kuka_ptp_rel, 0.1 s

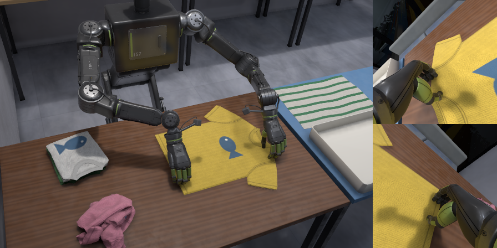R joints 77 15 -93 78 -137 67 -106, 590 -14 16, -1 1 -100, 100 1 -1, 42, tips 15 18 124, 21 75 125, 3 75 125, -12 76 122, -28 78 109. L joints 39 47 -31 84 44 -65 19, 583 362 16, 0 -1 -100, -100 -2 0, 42, tips 15 -18 124, 21 -75 125, 4 -75 125, -12 -76 122, -28 -78 109. Torso joints 335. Base. Camera 1447 -396 1138, -67 30 -68, 36 93 6

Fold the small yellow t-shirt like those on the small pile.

R: GRIP(29.6)
R: SET_thumb({thumb_x 1.0, thumb_y 9.0, thumb_z -2.0})
R: SET_index({index_x 0.0, index_y -3.0, index_z -1.0})
R: SET_ring({ring_x 0.0, ring_y -2.0, ring_z 0.0})
R: SET_little({little_x 0.0, little_y -2.0, little_z 0.0})
L: GRIP(29.3)
L: SET_thumb({thumb_x 1.0, thumb_y -9.0, thumb_z -1.0})
L: SET_index({index_x 0.0, index_y 5.0, index_z -1.0})
L: SET_ring({ring_x 0.0, ring_y 2.0, ring_z 0.0})
L: SET_little({little_x 0.0, little_y 2.0, little_z 0.0})
